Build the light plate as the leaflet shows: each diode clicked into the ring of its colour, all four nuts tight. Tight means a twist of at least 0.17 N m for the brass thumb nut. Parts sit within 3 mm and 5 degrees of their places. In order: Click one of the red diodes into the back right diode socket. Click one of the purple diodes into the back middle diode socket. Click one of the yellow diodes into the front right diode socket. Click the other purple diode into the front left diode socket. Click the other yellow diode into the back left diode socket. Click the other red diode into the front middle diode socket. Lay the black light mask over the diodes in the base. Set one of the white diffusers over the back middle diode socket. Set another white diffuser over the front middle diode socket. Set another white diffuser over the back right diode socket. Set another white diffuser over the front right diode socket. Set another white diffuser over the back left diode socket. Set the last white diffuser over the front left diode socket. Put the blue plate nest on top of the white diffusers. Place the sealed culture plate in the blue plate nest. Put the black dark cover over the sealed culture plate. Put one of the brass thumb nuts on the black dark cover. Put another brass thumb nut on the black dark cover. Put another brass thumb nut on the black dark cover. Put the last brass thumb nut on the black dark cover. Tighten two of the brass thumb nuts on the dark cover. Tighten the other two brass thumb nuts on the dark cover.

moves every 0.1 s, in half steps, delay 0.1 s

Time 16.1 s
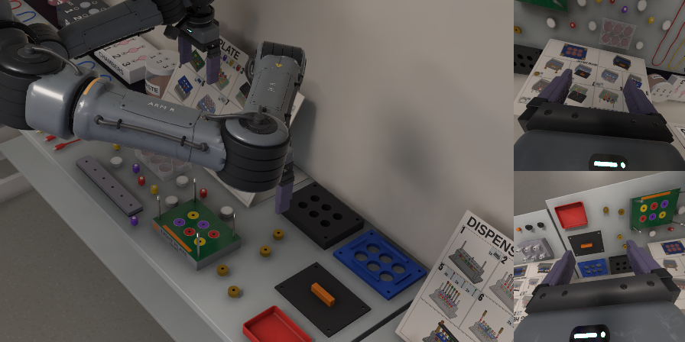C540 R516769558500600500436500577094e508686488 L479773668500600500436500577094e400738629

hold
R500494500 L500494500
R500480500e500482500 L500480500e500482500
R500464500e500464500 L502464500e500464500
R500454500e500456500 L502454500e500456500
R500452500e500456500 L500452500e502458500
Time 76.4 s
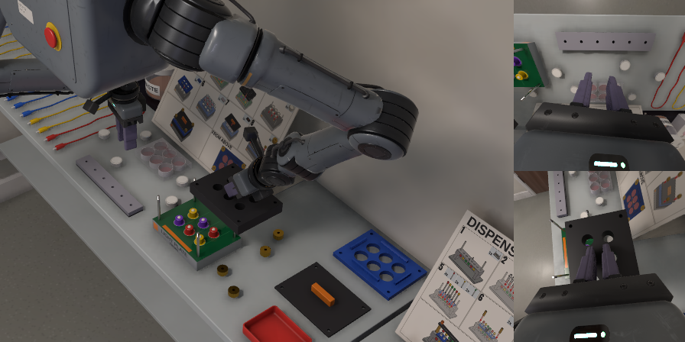C540 R499806604458575551577501564016e560700525 L438812648500600500450500587029e369732594

R490496500
R500498500
hold
hold
R479498498
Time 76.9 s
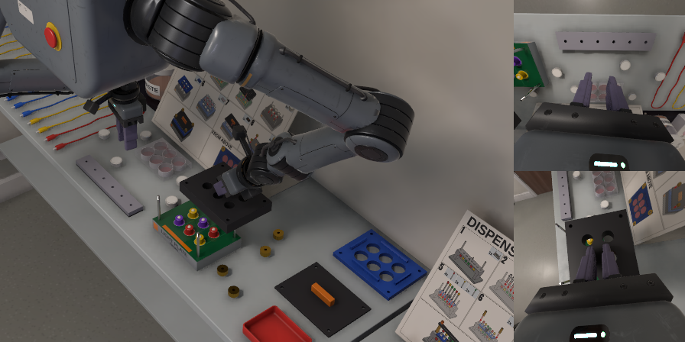C540 R495806605458575551577501564016e559701526 L438812648500600500450500587029e369732594

R458500495
R445500493500500498500
R446500495
R452500496e489518517
R462504496
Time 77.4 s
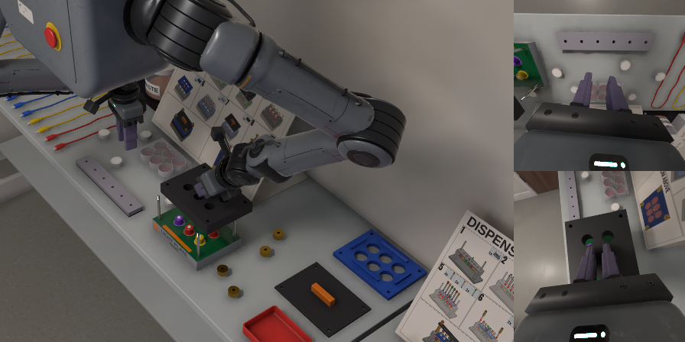C540 R483806604459576551577500564016e557706528 L438812648500600500450500587029e369732594

R479508498
R493512497
R500512500
R502514500
R500514500
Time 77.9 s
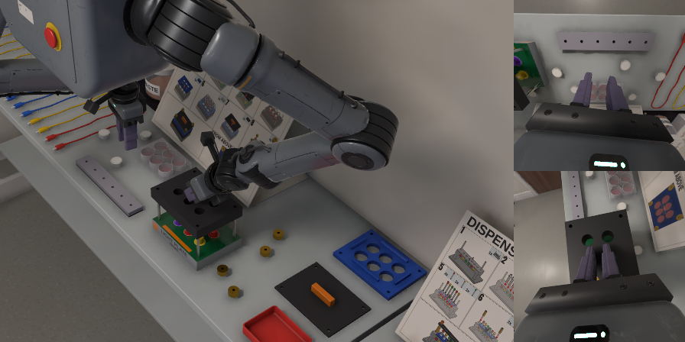C540 R479809603458576551577500564016e555709530 L438812648500600500450500587029e369732595

R500512500
R502508500
hold
hold
hold
R500512500
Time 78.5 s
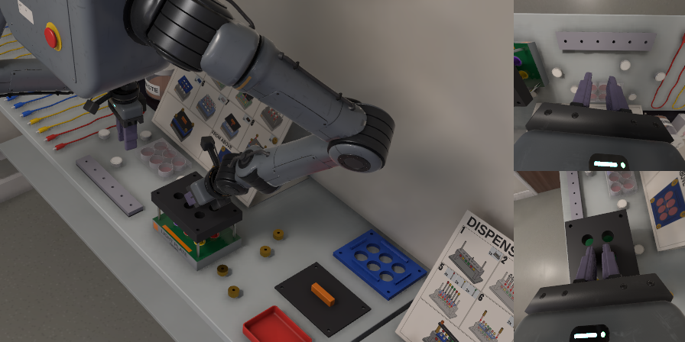C540 R479812603458576551577500564016e554711531 L438812648500600500450500587029e369732594

R502526500
R500530500
R500530500
R500530500
R500528500
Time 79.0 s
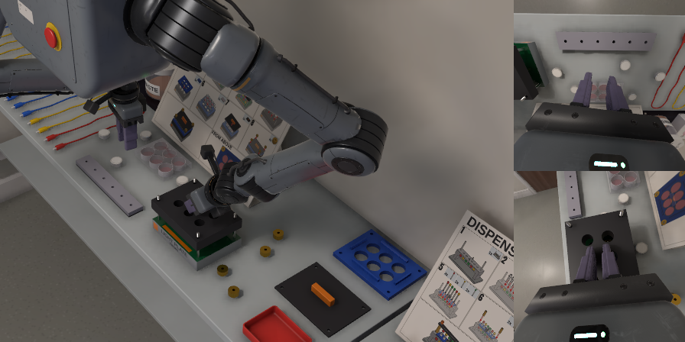C540 R479819603458576551577500564016e551714532 L438812648500600500450500587029e369732595

R502524500
R502518500
R502514498
R500512500
hold
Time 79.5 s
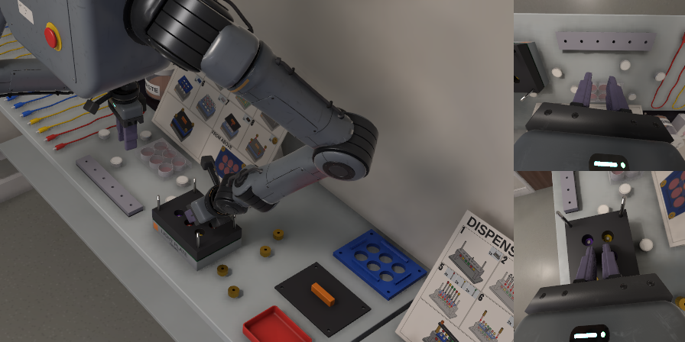C540 R479825603458576551577500564016e548718533 L438812648500600500450500587029e369732595

R502504500
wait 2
R502502500
R500502500500500498515
R500500500500500498513
hold
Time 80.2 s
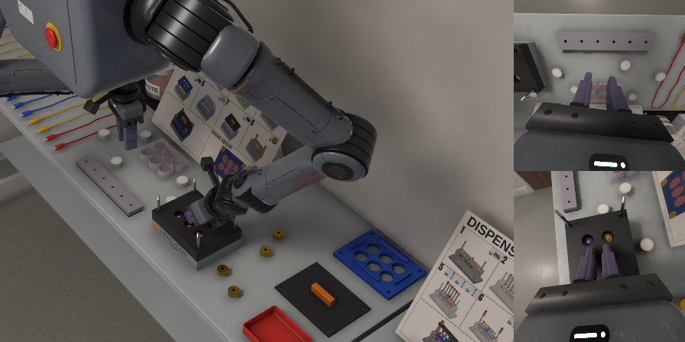C540 R479826603458575551577500564016e548718533 L438812648500600500450500587029e369732594

hold
hold
hold
R500498500 L505500497500500500516
R500480500 L534500485500498500500
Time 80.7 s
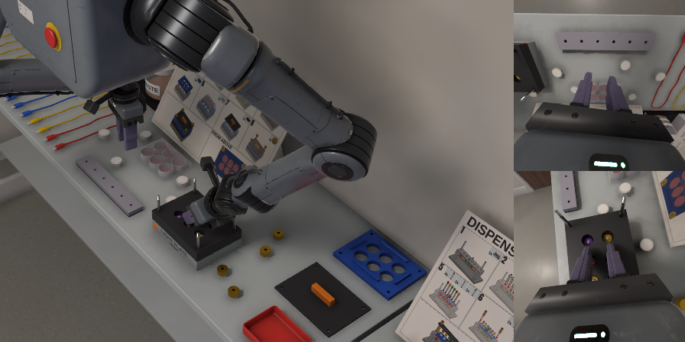C540 R479826603459576551577500564029e548718533 L438812648500600500450500587029e369732594

R504456499 L567498471500494500500
R516436499502506500500 L594496460500492500500
R530430498504516499500 L605498453500492500500
R565456496512540497500 L608498448500492500500
R600488497518562498500 L610498448500492500500
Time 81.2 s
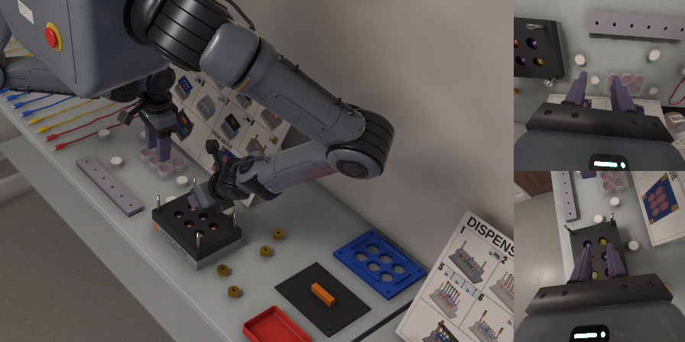C540 R484812603464574557583497556029e553711527 L460811638500600500445500584045e372739613

R614506488517574503500e475518423 L610498448500490498500
R620510489516580507529e469522439 L610498450500490498500
R620510487515584511500e463526453 L608506452498492500500
R617512483512586516500 L603522456500492500500
R615512482509584523500 L573558466500494498500
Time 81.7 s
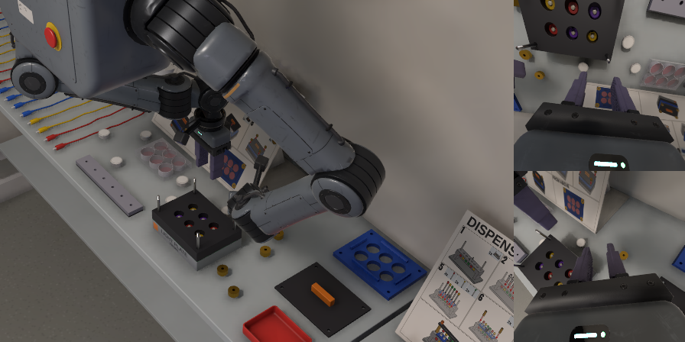C540 R516813600510565575599500486032e547715509 L490812625499600500438499578045e398746624

R608514479508584527500 L537590484
R601516476505584532500 L513592493
R596514480501582535500 L502572498
R596514480500580537500 L498540500
R590516479500578539500 L498512500
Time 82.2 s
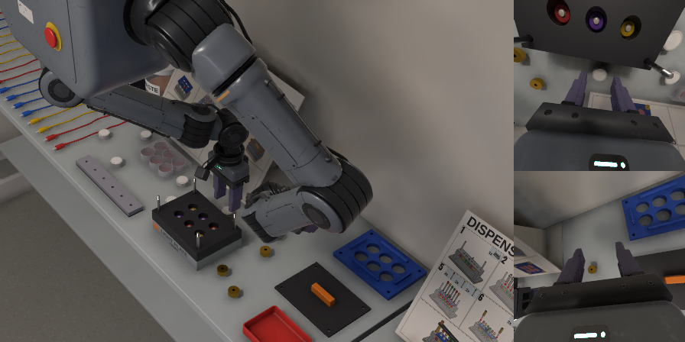C540 R544817595544571555556526422058e542719503 L498832621500600500436500577045e414746617

R583516478497574542500
R579514479495570542500
R575512480495568542500
R569512479493568544500
R569512479492568547500e495528554
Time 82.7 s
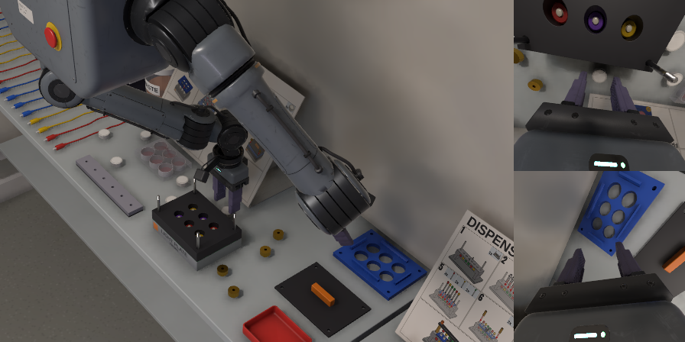C540 R565820590542587525490532406058e541719503 L498833621500600500436500577045e414746616

R569512479490568551500
R562510483490562549500
R548508488491554545500
R529506494493538532500
R510502500497516515500
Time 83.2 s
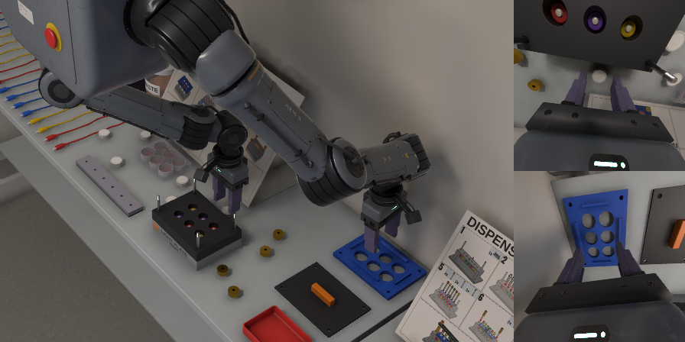C540 R584823585504600501426504433058e542724524 L498833621500600500436500577045e414746616

R500500500
hold
hold
hold
L500516502
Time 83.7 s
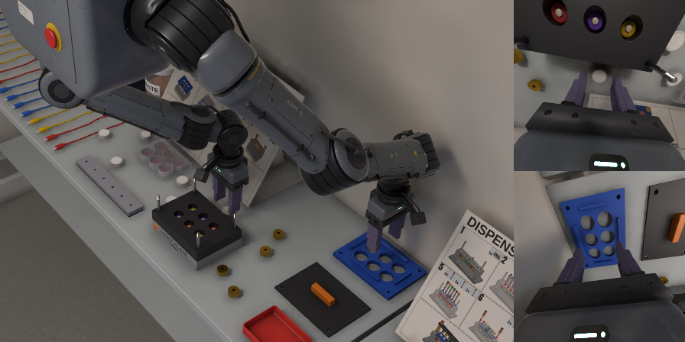C540 R584823585500600500424500435058e543723529 L498833621500600500436500577045e414746616

L502530502
L502532502500498502500
L500526500500498500460
L500516500500500500460
L498506500500500500460
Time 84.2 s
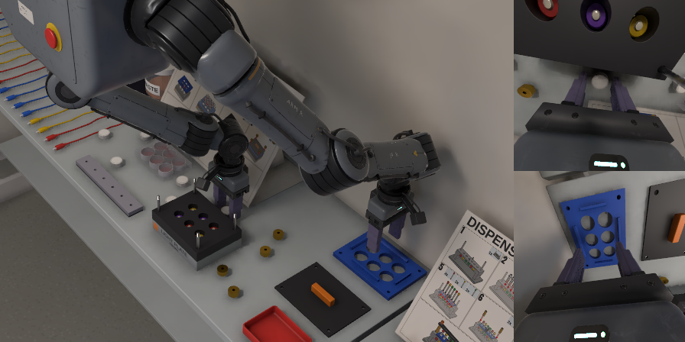C540 R584823585501600500424500435058e543723529 L498839621500600500436500577045e417746615

hold
L500500500500500500460
hold
hold
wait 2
L500472500
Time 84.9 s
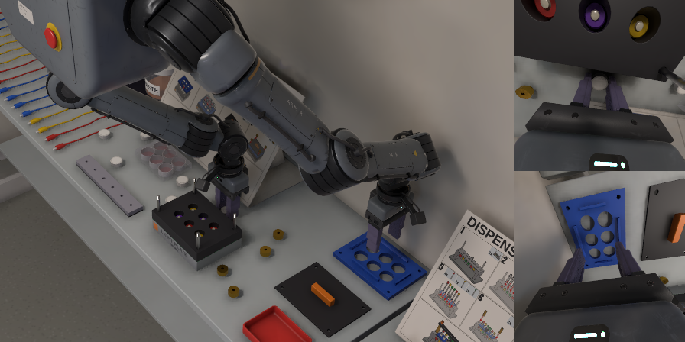C540 R584823585501600500424500435058e543723529 L498840621500600500436500577029e417746615

L498440498
L490418490
L478412472
L460430447
L446454430498502500500
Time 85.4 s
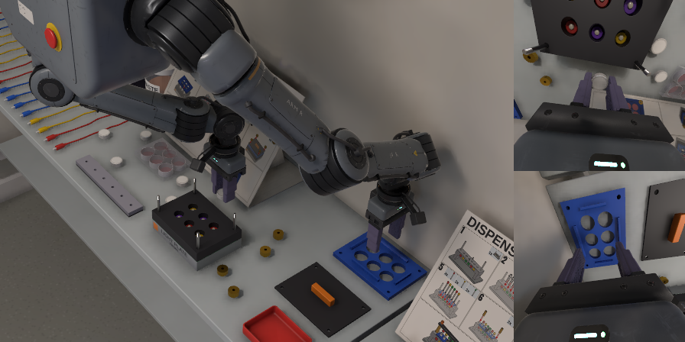C540 R584823585500600500424500435058e543723529 L495821617501600500436500577029e409746618

L447476434
L461488453
L480494474
L493496487
hold
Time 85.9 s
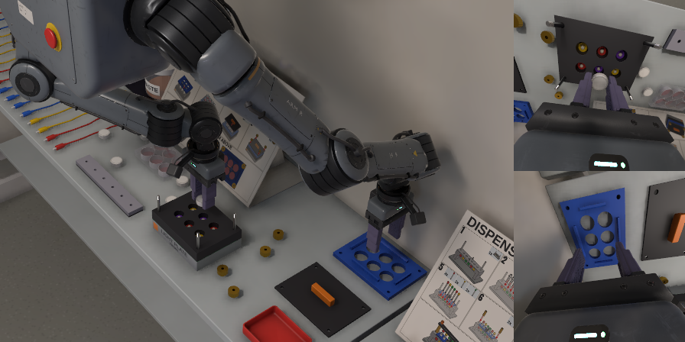C540 R584823585500600500424500435058e543723529 L485816604500600500437500577029e399746621

hold
hold
L500520502
L502536502
L502536500
L502530502502500500500
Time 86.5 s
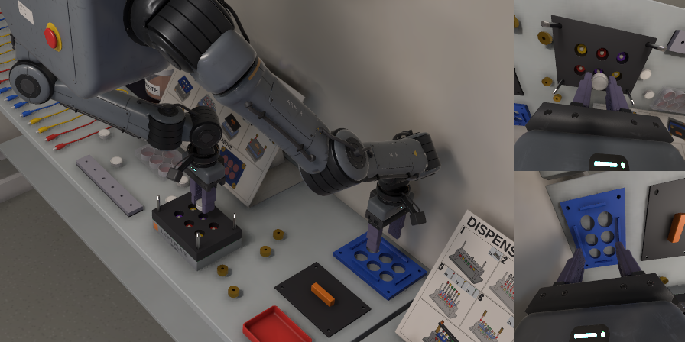C540 R584823585501600500424500435058e543723529 L485820604500600499437500577029e399746619

L500522502
L500518500
L500516500
L500514500
L500508500
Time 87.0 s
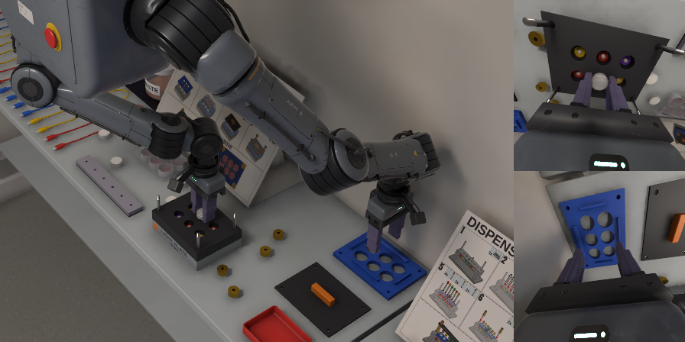C540 R584823585501600500424500435058e543723529 L485827604500600500437500577029e401746616

hold
hold
L500504500
L498502502500500500515
L498500502500500500506
hold
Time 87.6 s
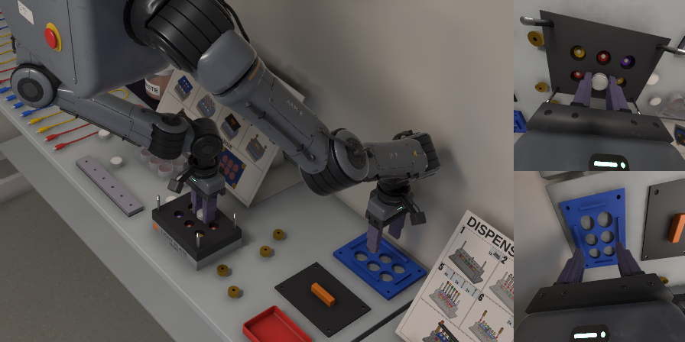C540 R584823585501600500424500435058e543723529 L485827604500600500437500577028e401746616

hold
L500496502
L500468502
L497436505500500500511
L473426526
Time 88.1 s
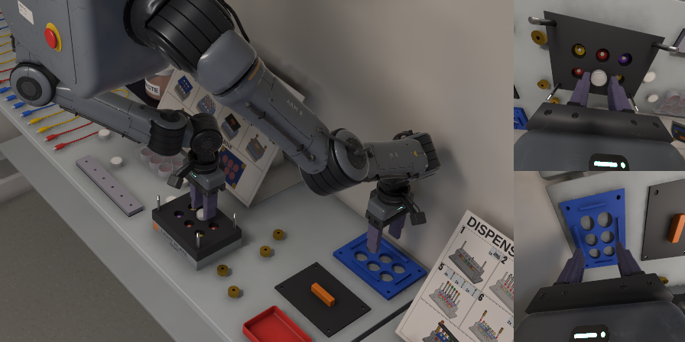C540 R584823585501600500424500435058e543723529 L485822605500600500437500577034e400746618

L448436552
L428462573
L418488583
L412500586
L412502588
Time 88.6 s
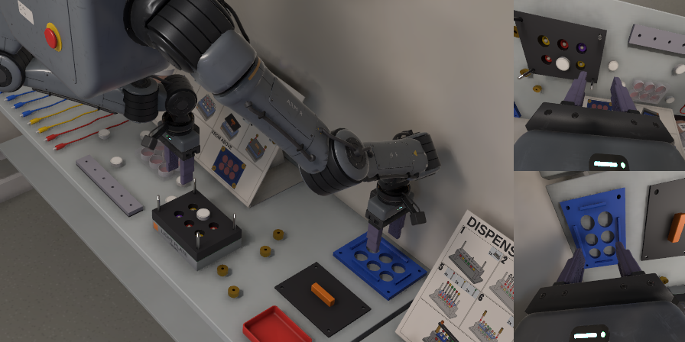C540 R584823585500600500424500435058e543723529 L468811622500600500437500577045e383744625

L413502590
L415502590
L415502590
L415502592
L413508592502498502500
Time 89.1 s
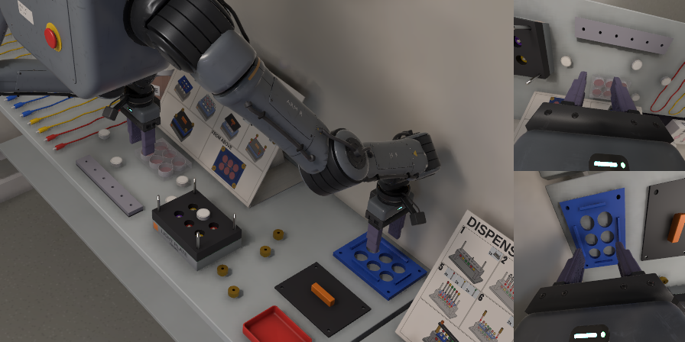C540 R584823585500600500424500435058e543723529 L444811647500600499437501577045e370736603

L416520585
L438556562
L463592537e543516509
L483594518e518518529
L495572507e507514525
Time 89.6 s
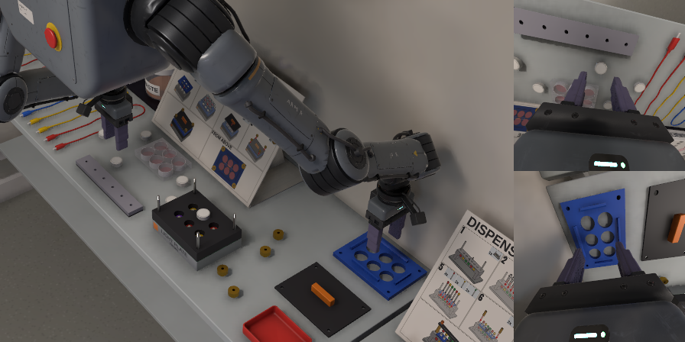C540 R584823585501600500424500435058e543723529 L428825663500600500436500577045e386737589

L502540500e503506514
hold
hold
L500500500
L500502500
L502516500
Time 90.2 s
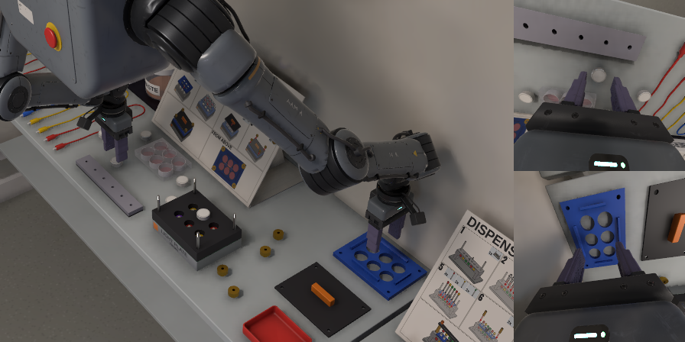C540 R584823585501600500424500435058e543723529 L427833664500600500436499577045e387738593

L502528500498500498500
L502530500
L500526498500500500460
L498516500502500500460
L500506500500500500460
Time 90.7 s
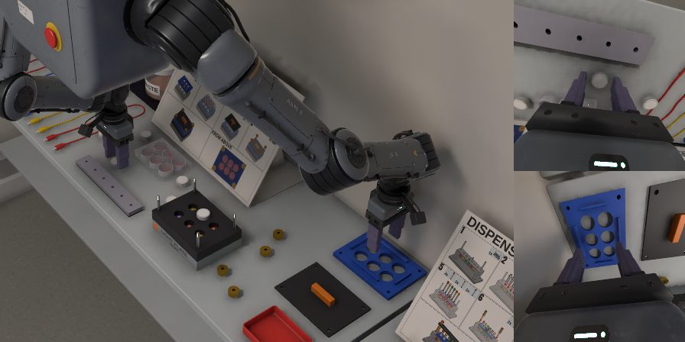C540 R584823585501600500424500435058e543723529 L428839663500600500436501577045e389740595

hold
hold
L498500500500500500470
hold
hold
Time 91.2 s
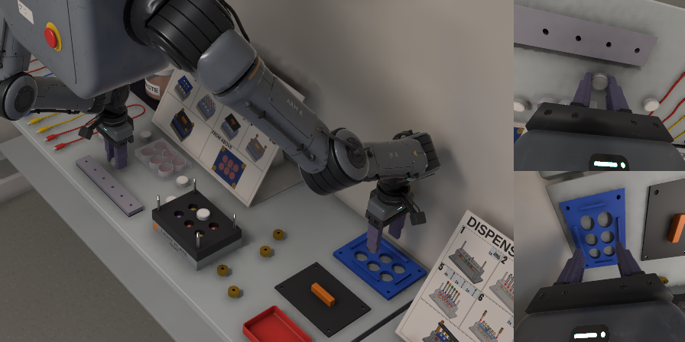C540 R584823585501600500424500435058e543723529 L428840663500600500436500577029e389740595

hold
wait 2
L500464498
L502428498
L510406488
L522400471
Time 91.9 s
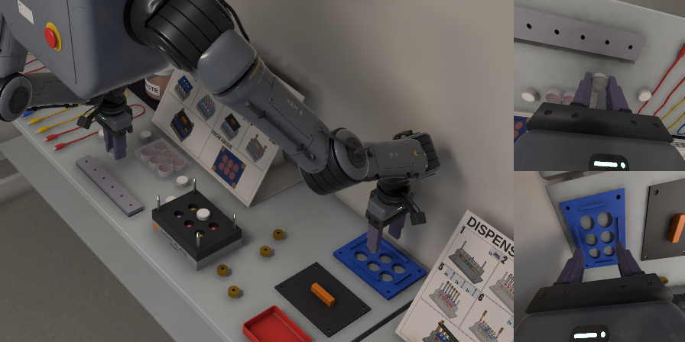C540 R584823585500600500424500435058e543723529 L428829663500600500436500577029e387738592

L547428441
L566466416
L575490400
L576498398
L578500395
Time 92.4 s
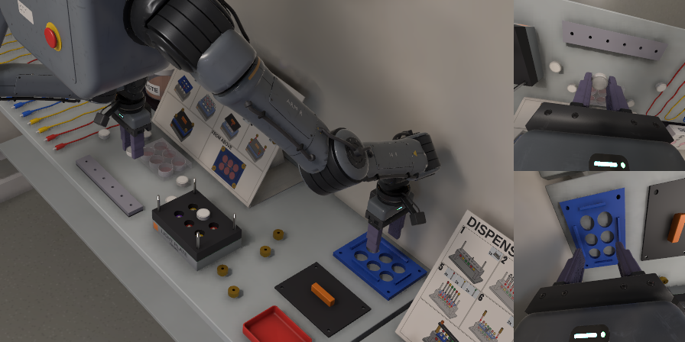C540 R584823585500600500424500435058e543723529 L443817643500600500436500577029e371734597

L576500396
L574500398
L574500398
L576500398
L573500403500500500500
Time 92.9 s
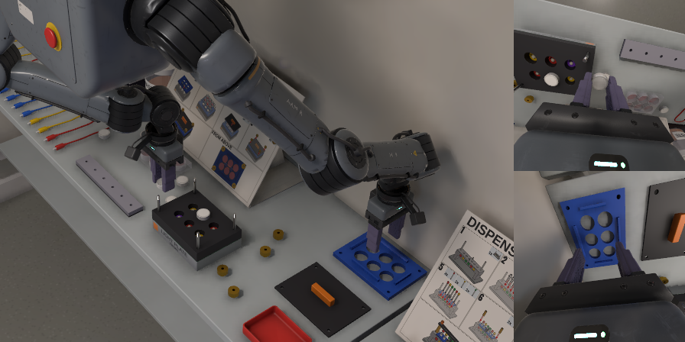C540 R584823585501600500424500435058e543723529 L464817615500600500436500577029e376741621

L564498417
L549498434
L529500461
L513500483
hold
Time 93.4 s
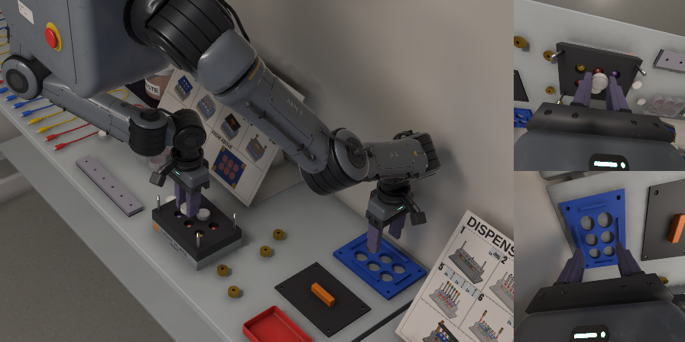C540 R584823585501600500424500435058e543723529 L477817598500600500436500577029e395746623

hold
L500500500
hold
L500502500
L503518503
L505534505
L504534501
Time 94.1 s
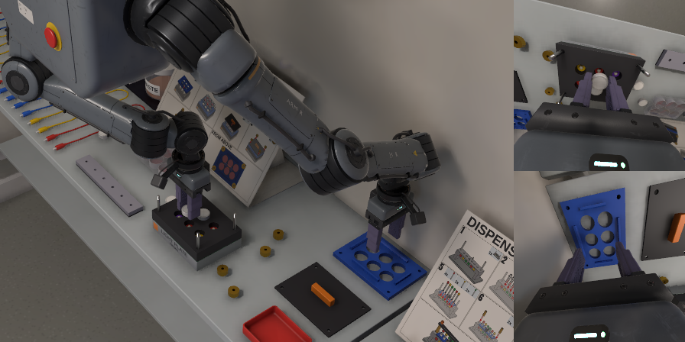C540 R584823585501600500424500435058e543723529 L478819598500600500436500577029e395746621

L502528502500502500500
L500522502
L500518500500500500500
L500516500
L500516500
